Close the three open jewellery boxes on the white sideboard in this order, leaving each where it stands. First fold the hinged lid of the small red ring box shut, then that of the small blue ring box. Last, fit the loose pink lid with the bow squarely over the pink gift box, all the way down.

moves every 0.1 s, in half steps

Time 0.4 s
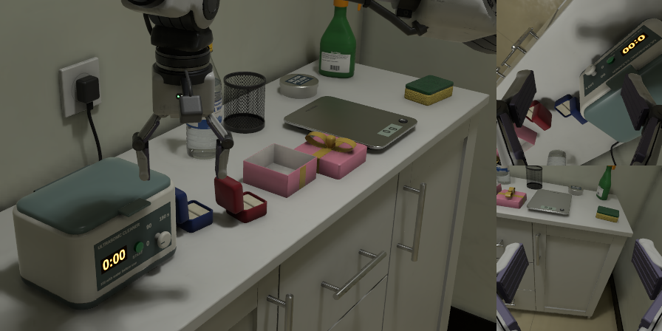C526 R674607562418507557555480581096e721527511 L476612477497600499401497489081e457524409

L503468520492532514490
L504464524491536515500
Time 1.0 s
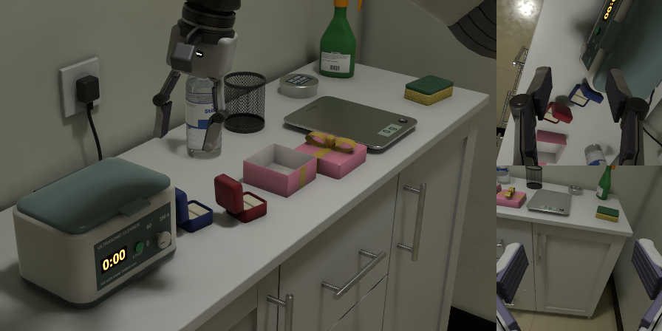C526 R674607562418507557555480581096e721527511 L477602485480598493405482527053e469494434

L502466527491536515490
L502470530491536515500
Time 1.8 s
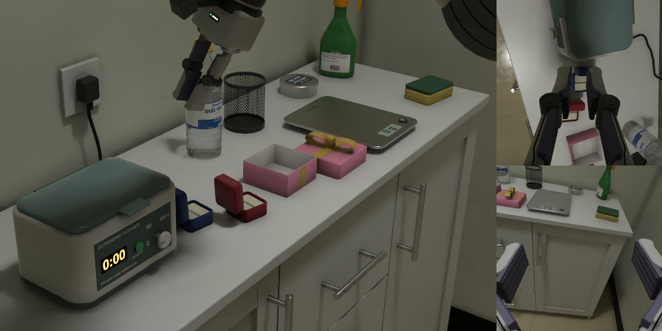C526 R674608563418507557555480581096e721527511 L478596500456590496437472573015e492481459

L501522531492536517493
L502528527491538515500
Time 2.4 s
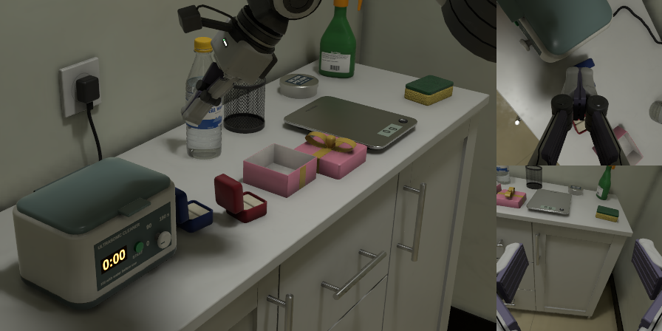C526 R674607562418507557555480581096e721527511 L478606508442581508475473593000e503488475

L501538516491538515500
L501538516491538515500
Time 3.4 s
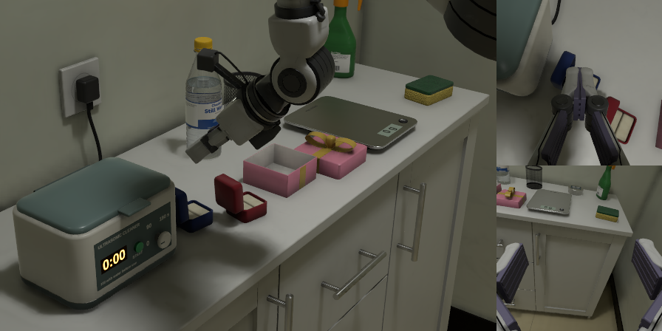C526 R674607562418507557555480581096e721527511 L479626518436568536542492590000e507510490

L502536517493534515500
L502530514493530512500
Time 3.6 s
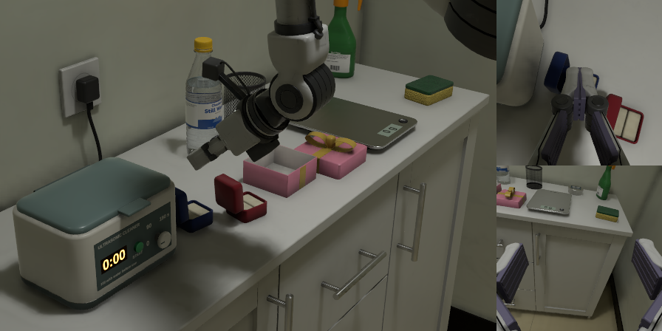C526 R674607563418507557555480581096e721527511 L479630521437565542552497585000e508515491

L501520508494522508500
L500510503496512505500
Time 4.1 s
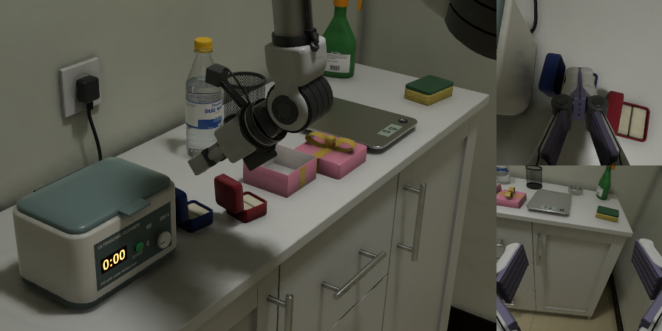C526 R674607562418507557555480581096e721527511 L479632521438564545559500581000e507519492

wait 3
L498498496
hold
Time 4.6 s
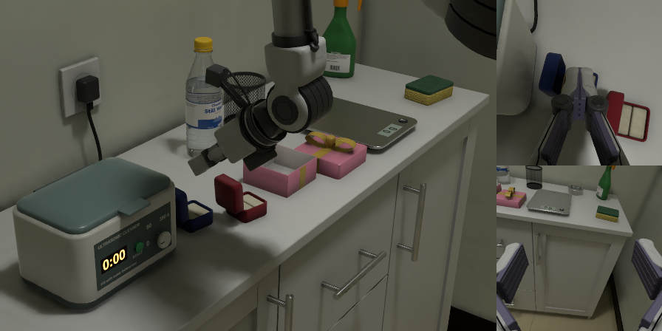C526 R674607563418507557555480581096e721527511 L479632521438564545559500581000e507519492

hold
L500502497
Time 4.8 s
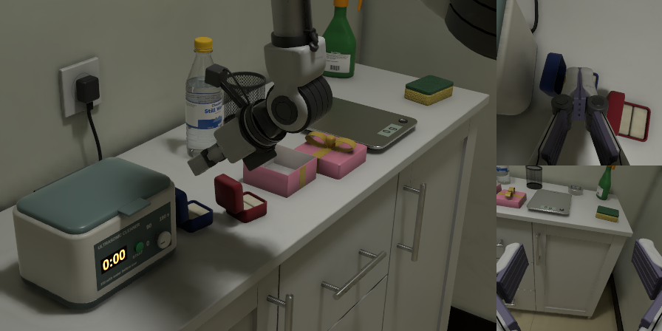C526 R674607562418507557555480581096e721527511 L479632521438564545559500581000e507519492

L498526496
L498552496
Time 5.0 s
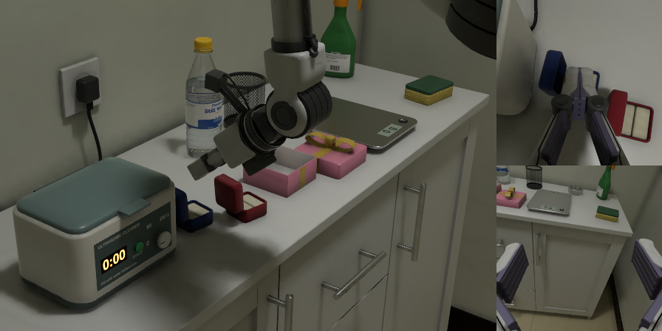C526 R674607562418507557555480581096e721527511 L479635521438564545559500581000e507520492

L501556498
L506544502
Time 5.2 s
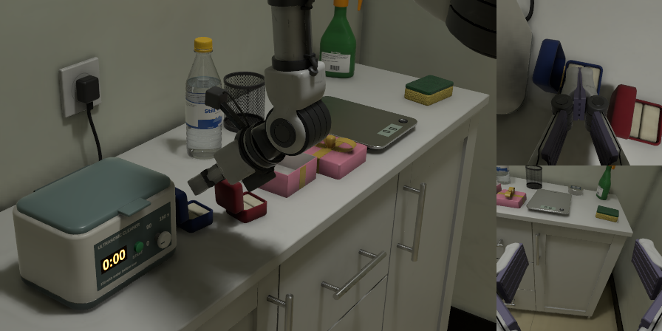C526 R674608563418507557555480581096e721527511 L479641521438564545559500581000e509526494

L512526507
L517510511
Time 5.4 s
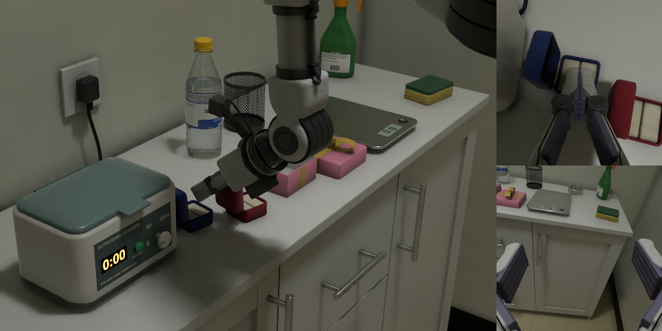C526 R674607563418507557555480581096e721527511 L480643522438564545559500581000e511530495

L521492516
L523482520
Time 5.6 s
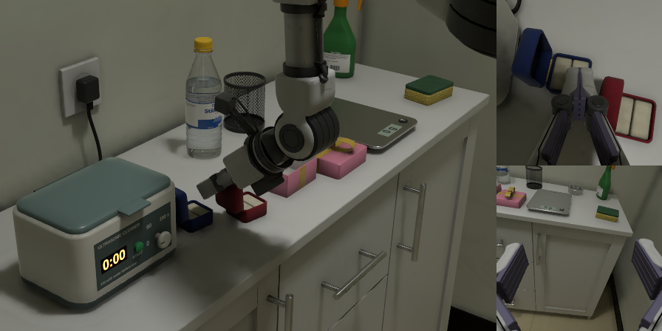C526 R674607562418507557555480581096e721527511 L483642524438564545559500581000e513530497

L524480521
L528482519
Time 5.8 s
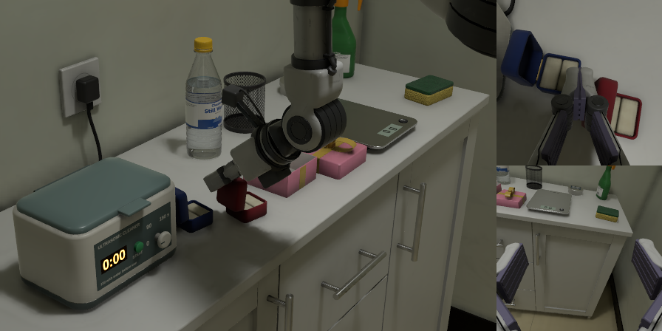C526 R674607563418507557555480581096e721527511 L485641527438564545559500581000e516528498

L531488519
L535496517
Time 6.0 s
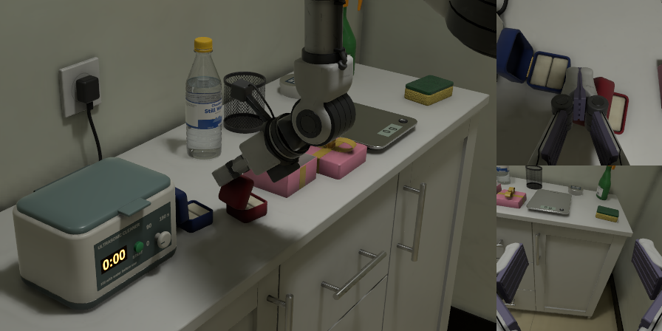C526 R674607563418507557555480581096e721527511 L489640529438564545559500581000e520526499

L535504517
L533510516
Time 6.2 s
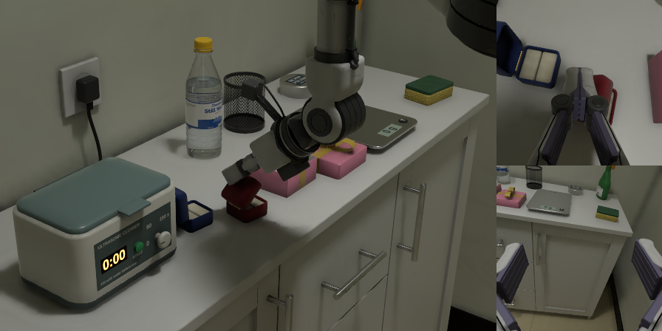C526 R674608563418507557555480581096e721527511 L492640531438564545559500581000e525527500

L529514515
L526516512
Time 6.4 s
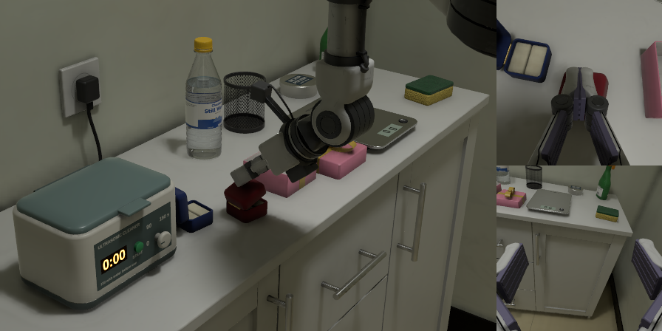C526 R674608563418507557555480581096e721527511 L495642532438564545558500581000e529528501

L520514510
L514512508
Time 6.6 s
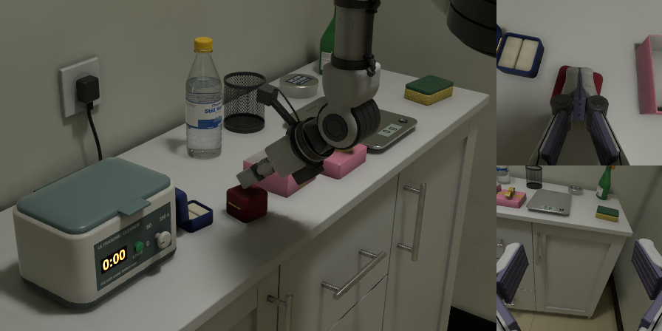C526 R674608563418507557555480581096e721527511 L497644533438564544558500581000e531530502

hold
hold
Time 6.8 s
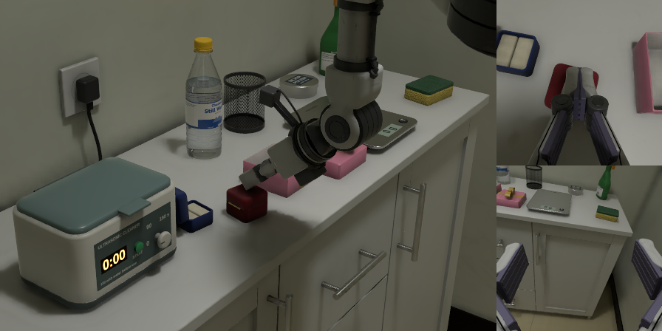C526 R674608563418507557555480581096e721527511 L498644534438564545559500581000e533531502

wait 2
L500500497
L497484498502498501500
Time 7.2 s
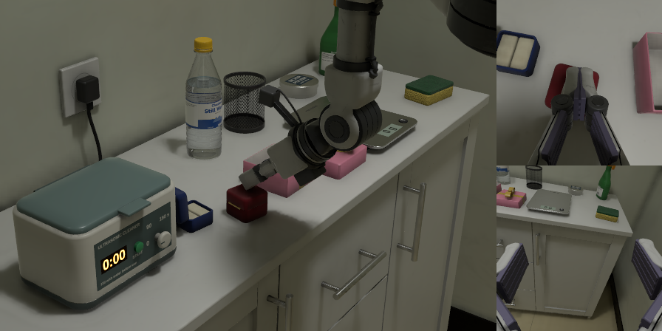C526 R674607563418507557555480581096e721527511 L498644534438564545559500581000e532531502

L491456495503494502500
L472436491505488504500
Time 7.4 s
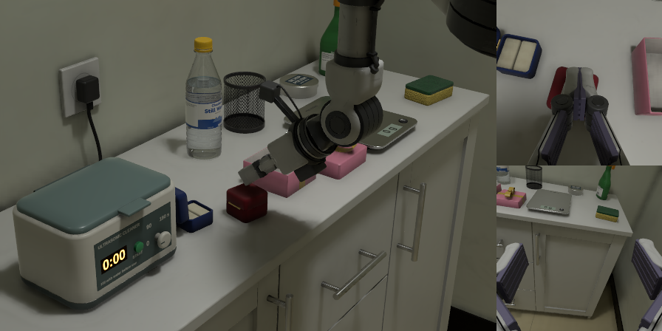C526 R674608563418507557555480581096e721527511 L497640534437563544557500582000e533528502

L442436483505484506500
L426454478505484506500
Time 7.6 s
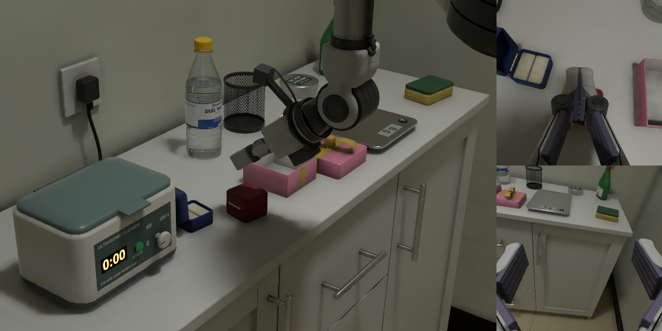C526 R675608563418507557555480581096e721527511 L493634533433561542553500585000e529522501

L427478479504486505500
L450494487502490504500
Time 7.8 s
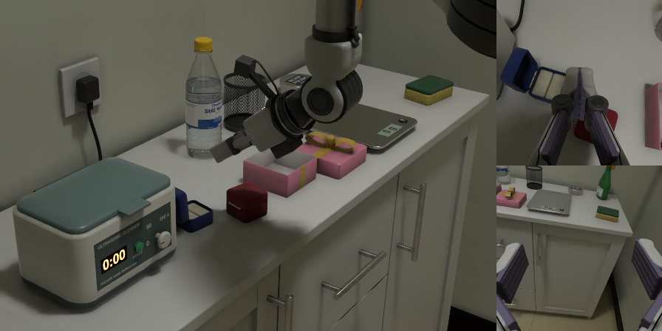C526 R674607562418507557555480581096e721527511 L485631531430560539549499587000e523520499

L476500492
L495498496500498503500
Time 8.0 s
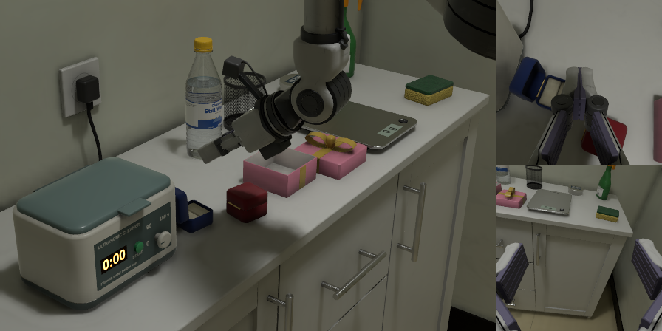C526 R674607563418507557555480581096e721527511 L482631530429559538547499588000e521521498

hold
hold
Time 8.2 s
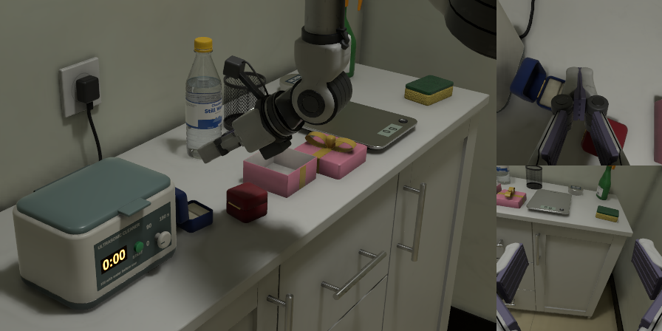C526 R674608563418507557555480581096e721527511 L482631530428559538547500588000e521521498

L482502481
L464504462
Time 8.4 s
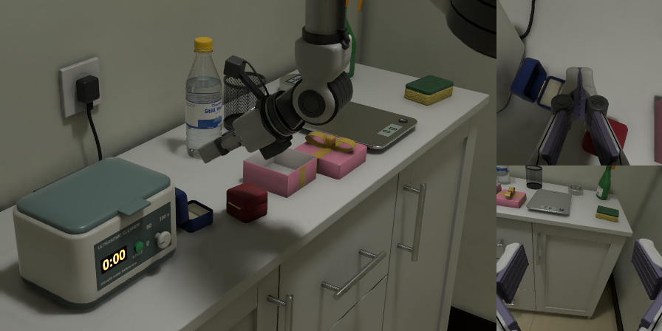C526 R675608563418507557555480581096e721527511 L481631529428558538547500588000e520521498

L448506447
L444508444
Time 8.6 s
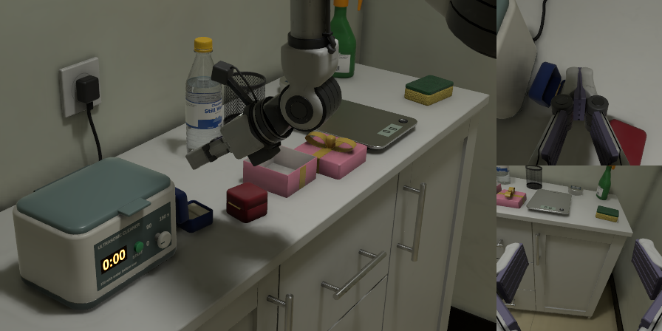C526 R674608563418507557555480581096e721527511 L477632524428558538547500588000e513521495

L454516455
L470524470
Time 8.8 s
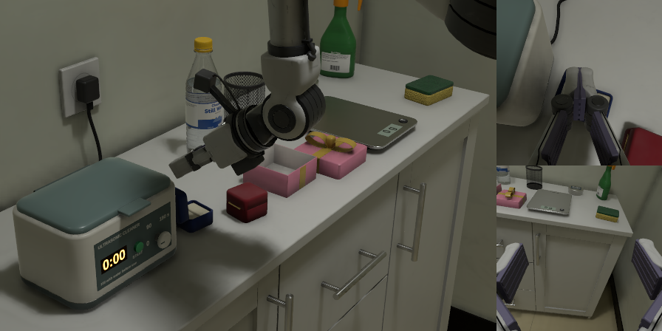C526 R674607562418507557555480581096e721527511 L471633519428559538547500588000e506523492

L487522485
L496514495
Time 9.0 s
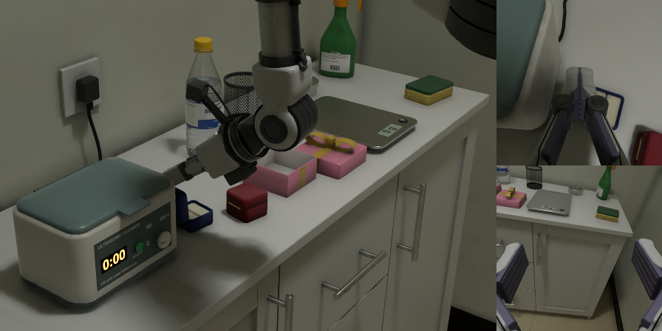C526 R674607562418507557555480581096e721527511 L470636518428559538547500588000e505526492

L501506498
hold
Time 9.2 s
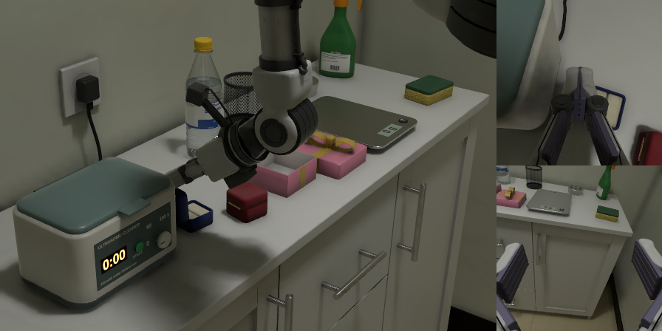C526 R674608563418507557555480581096e721527511 L470637518428558538547500588000e505526492

hold
hold
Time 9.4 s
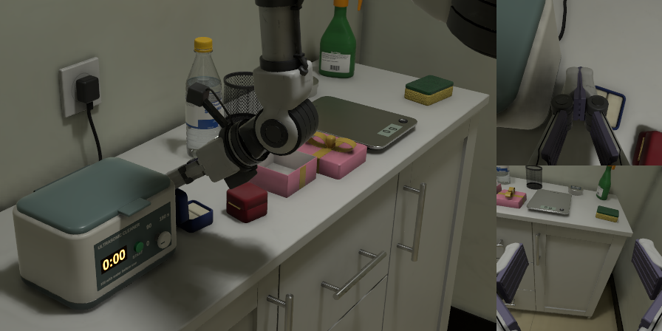C526 R674607562418507557555480581096e721527511 L470637518428558538547500588000e505527492

L505500504
L511498509
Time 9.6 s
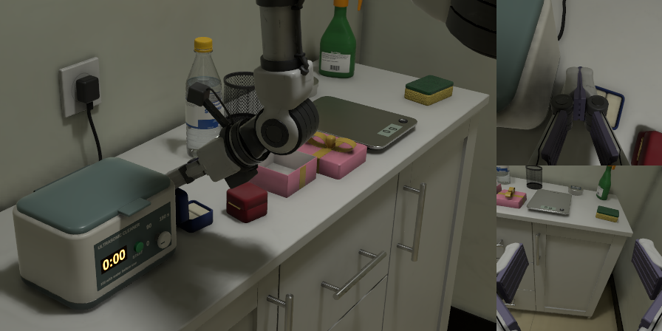C526 R674607562418507557555480581096e721527511 L470636518428558538547500588000e505526492

L515498514
L515498514
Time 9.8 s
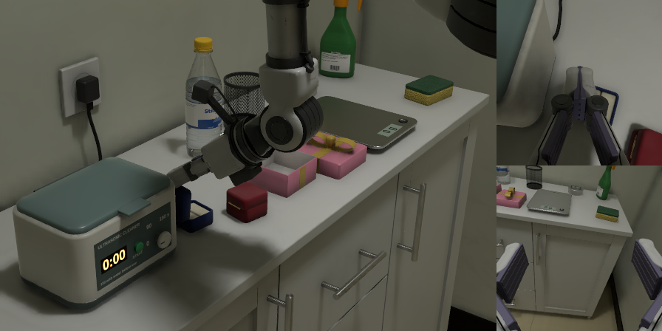C526 R674607562418507557555480581096e721527511 L472636520428558538547500588000e507526493

L515500514
L513502513
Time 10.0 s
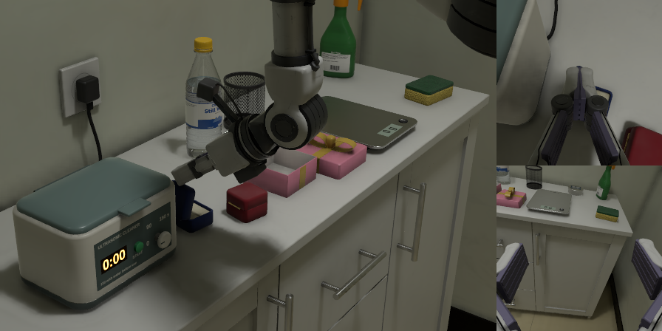C526 R674608562418507557555480581096e721527511 L473636521428558538547500588000e509526494

L515504514
L511502511
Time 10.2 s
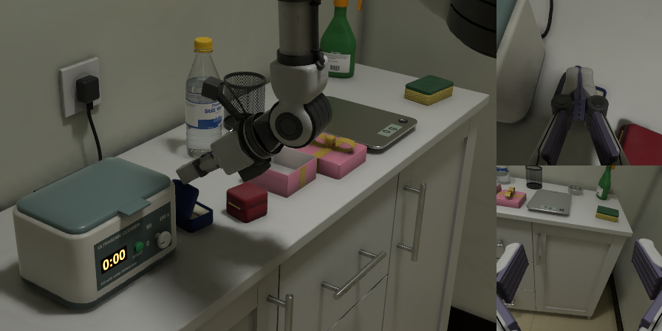C526 R674608562418507557555480581096e721527511 L475636523428558538547500588000e512526495

L502496501
L489488489
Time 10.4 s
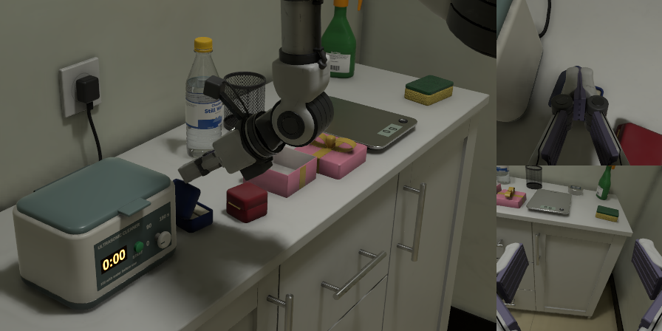C526 R674608563418507557555480581096e721527511 L475636523428558538547500588000e512526496

L477488474
L472492471
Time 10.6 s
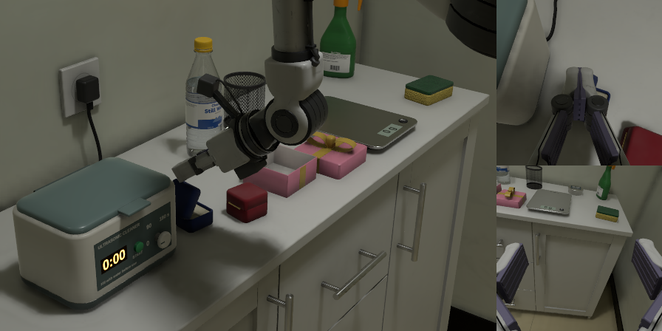C526 R674608563418507557555480581096e721527511 L473635520428559538547500588000e509524494

L480498477
hold
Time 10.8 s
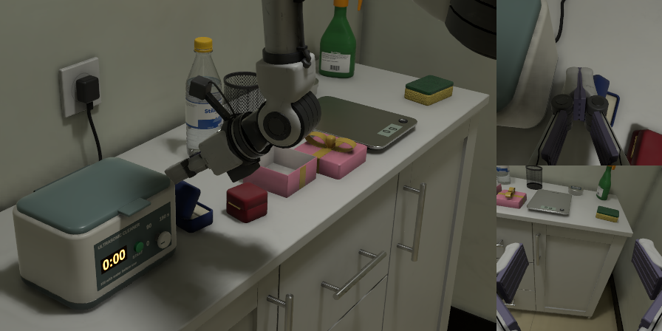C526 R674607562418507557555480581096e721527511 L471635519428559538547500588000e506524492

hold
hold
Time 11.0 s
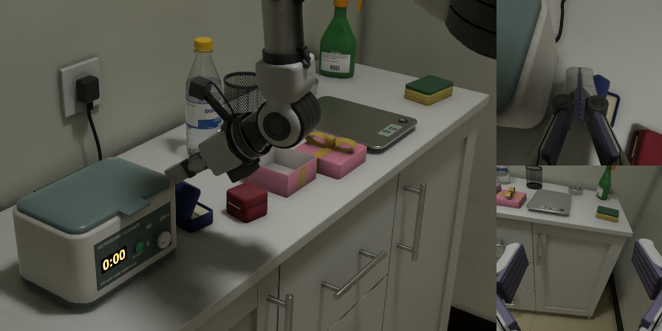C526 R674607563418507557555480581096e721527511 L471635519428558538547500588000e506524492

hold
L498512499
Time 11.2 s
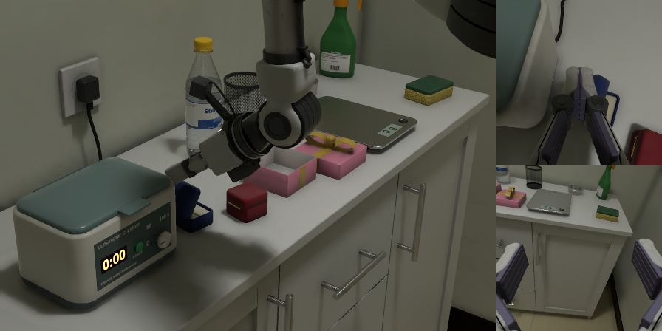C526 R674608563418507557555480581096e721527511 L471635519428558538547500588000e506524492

L497524500
L504528508
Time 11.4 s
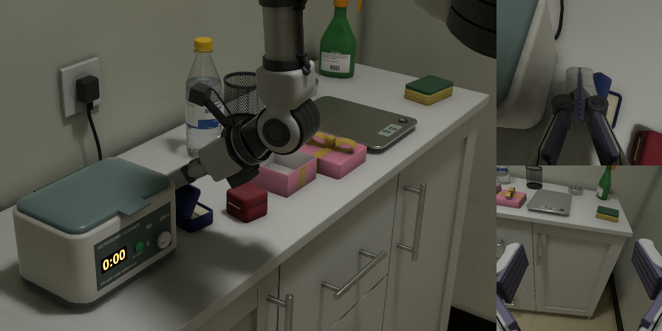C526 R674607562418507557555480581096e721527511 L471638519428558538547500588000e506527493

L515522514
L522518517
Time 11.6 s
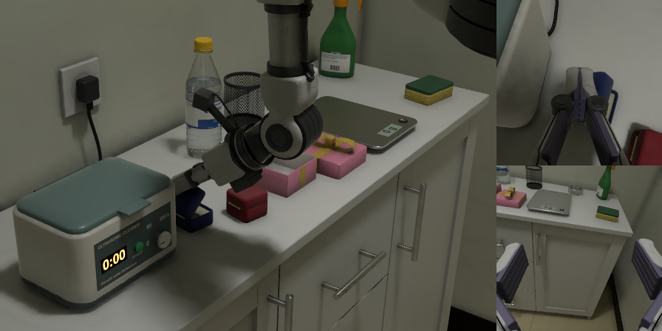C526 R674607563418507557555480581096e721527511 L472640521428558538547500588000e509529494

L524516518
L521516519
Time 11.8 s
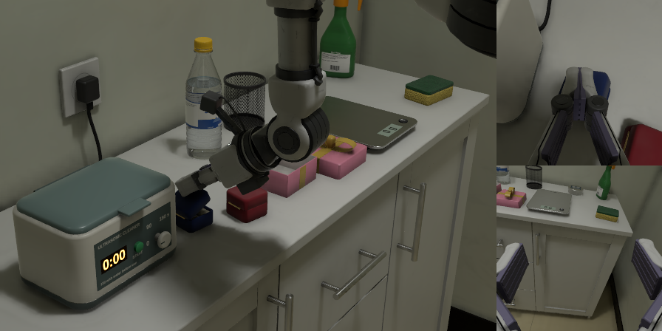C526 R674608563418507557555480581096e721527511 L475642523428558538547500589000e512531496

L518514516
L513512513
